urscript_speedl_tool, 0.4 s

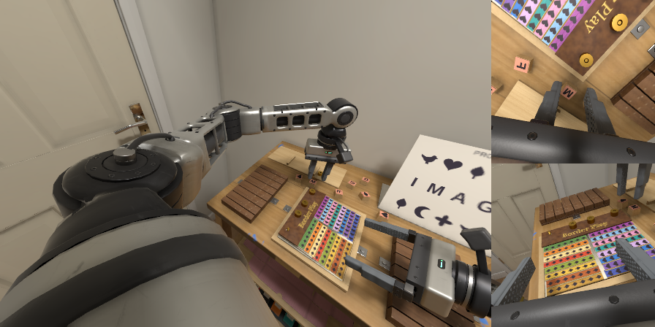R 251 348 174, -65 34 68, 72 0 69, 110. L 234 360 397, 0 100 -1, -98 0 22, 32. Base. Head 57 38. Camera 434, 0 62 79, 100 0 0

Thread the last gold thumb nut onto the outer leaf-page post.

speedl(in_tool([0.000, 0.000, 0.000, 0.00, 0.00, 0.00]), a=5) # right
rq_move(0) # right
speedl(in_tool([-0.058, -0.024, 0.006, -0.01, 0.00, -0.70]), a=5) # left
rq_move(181) # left
set_base([0.000, 0.000, 0.000])
set_head([0.00, 0.00])
